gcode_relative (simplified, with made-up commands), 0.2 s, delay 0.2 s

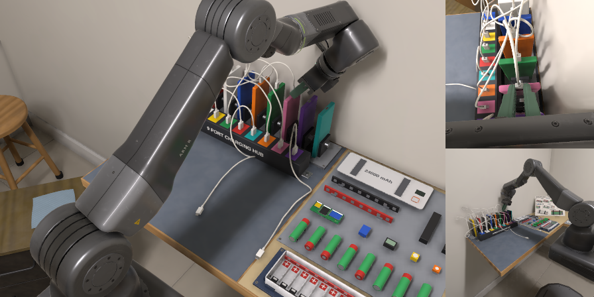R 745 3 170, 1 59 -81, 100 -1 1, 11. Base. Camera -119 -424 836, 58 46 -67, 60 -80 -2

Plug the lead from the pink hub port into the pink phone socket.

G91 G1 X0.4 Y-0.1 Z0.7 A0.0 B0.0 C0.0 S22.4
